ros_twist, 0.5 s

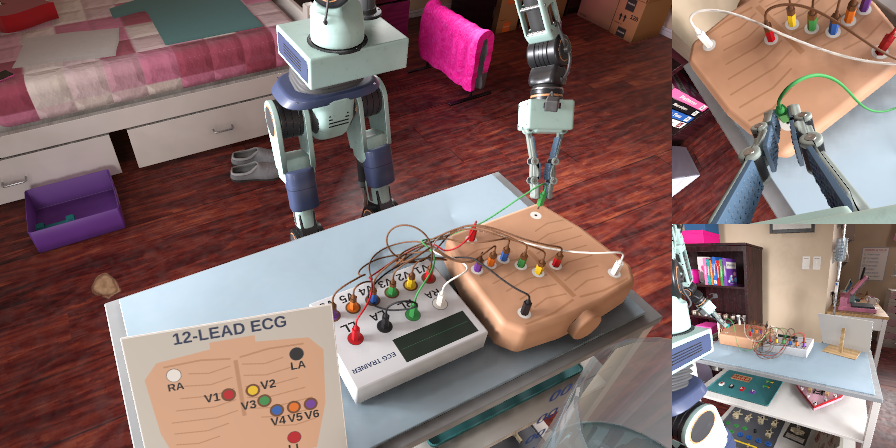R 573 216 144, 55 -28 -78, -42 -91 3, 13. Base. Camera 1157 -542 860, -65 31 -69, 43 90 0

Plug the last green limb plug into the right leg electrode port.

twist: {linear: {x: 0.000, y: -0.002, z: -0.030}, angular: {x: 0.03, y: 0.01, z: 0.00}}
gripper: {position: 0.000}
cmd_vel: {linear: {x: 0.000, y: 0.000}, angular: {z: 0.000}}
